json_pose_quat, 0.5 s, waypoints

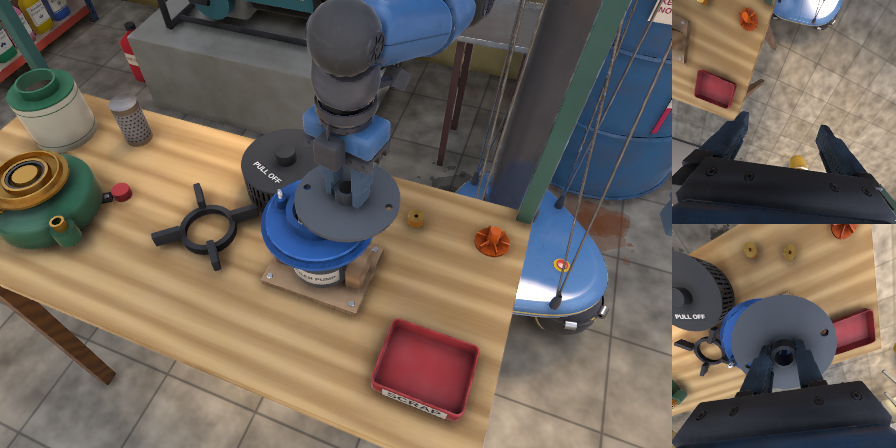R 539 -424 213, 2 -1 -100, 44 90 0, 32. L 638 -39 326, 0 0 -100, 0 100 0, 94. Base. Camera 973 -350 716, -59 -13 -80, -15 99 -4
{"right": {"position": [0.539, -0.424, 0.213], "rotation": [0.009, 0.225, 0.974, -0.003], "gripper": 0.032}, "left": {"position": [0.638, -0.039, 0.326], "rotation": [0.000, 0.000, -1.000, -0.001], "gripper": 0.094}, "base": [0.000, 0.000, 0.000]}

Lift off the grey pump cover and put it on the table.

{"right": {"position": [0.547, -0.311, 0.188], "rotation": [0.003, 0.155, 0.988, -0.001], "gripper": 0.000}, "left": {"position": [0.637, -0.038, 0.327], "rotation": [0.000, 0.000, -1.000, 0.000]}}
